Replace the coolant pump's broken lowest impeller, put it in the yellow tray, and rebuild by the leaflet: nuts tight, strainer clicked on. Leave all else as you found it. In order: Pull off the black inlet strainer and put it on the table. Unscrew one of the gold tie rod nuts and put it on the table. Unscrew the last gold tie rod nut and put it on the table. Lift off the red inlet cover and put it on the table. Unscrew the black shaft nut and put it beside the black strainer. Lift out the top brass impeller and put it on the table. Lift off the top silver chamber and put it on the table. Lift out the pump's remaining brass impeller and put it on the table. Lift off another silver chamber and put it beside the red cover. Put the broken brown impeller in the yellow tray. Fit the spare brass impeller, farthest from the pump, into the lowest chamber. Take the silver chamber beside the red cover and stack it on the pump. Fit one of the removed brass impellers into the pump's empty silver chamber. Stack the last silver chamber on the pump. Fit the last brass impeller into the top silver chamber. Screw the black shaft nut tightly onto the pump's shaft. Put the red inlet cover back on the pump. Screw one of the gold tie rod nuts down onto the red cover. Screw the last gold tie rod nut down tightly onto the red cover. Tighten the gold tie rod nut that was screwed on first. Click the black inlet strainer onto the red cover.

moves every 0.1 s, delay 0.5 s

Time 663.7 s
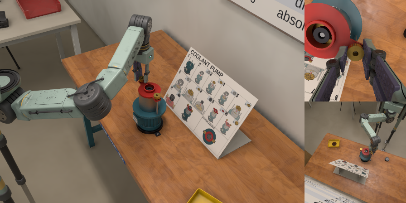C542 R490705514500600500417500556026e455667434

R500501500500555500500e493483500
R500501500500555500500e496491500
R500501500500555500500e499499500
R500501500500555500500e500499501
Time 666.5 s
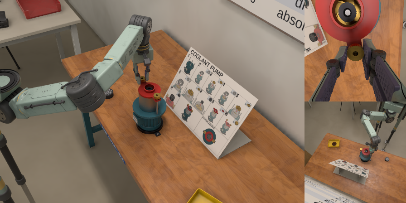C542 R490705514500600500404500472026e451657433

hold
R500498500
R500489500
R500480499500498500500
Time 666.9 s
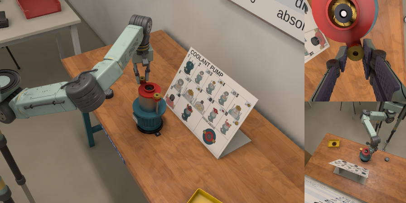C542 R490705514500600500403500477027e450657433

R503479495500488500500
R507482489500476500500
R511487481499463500500
R514490477500453500500
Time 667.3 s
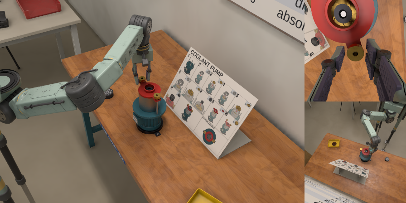C542 R490705514500600500403500477037e450657433

R514493476500449500500
R514495475500448500500
R514496475500449500500
R515498475499449500500
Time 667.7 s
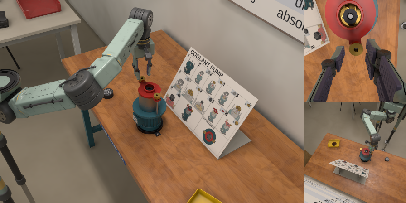C542 R491697511500600500408500460037e450655433

R514501476499450500500e497502491
R512504479500455500500e496501490
R510506483500463500500
R507511487500474500500
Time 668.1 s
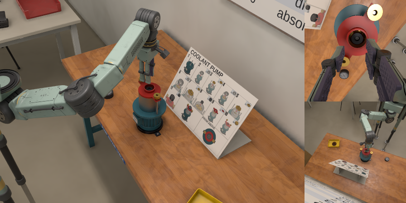C542 R498693501500600500461500408037e450659429

R504518494500486499500e498505492
R501524498e496500492
R500522500e498501494
R500516500500500500480
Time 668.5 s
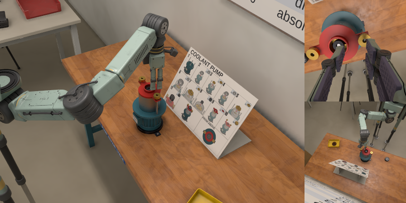C542 R504693490500600500533500405037e449662424

R500509500
R500503500
hold
hold
